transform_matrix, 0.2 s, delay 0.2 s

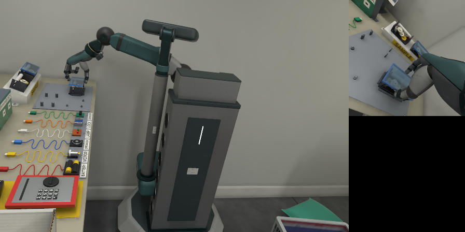R 157 508 844, 8 1 -100, 10 100 1, 39, tips 15 6 124, 15 76 125, 6 44 69. Base. Camera -1101 365 1290, 88 -23 -41, -18 -97 16
matrix: -0.992 0.098 0.084 0.157 0.099 0.995 0.007 0.508 -0.083 0.015 -0.996 0.844; gripper: 0.039; thumb: 0.015 0.006 0.124; index: 0.015 0.076 0.125; middle: 0.006 0.044 0.069
base: 0.000 0.000 0.000

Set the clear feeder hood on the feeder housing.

matrix: -0.992 0.098 0.085 0.156 0.099 0.995 0.007 0.508 -0.084 0.015 -0.996 0.844; gripper: 0.024; thumb: 0.015 0.010 0.124; index: 0.015 0.072 0.125
base: 0.012 0.000 0.000
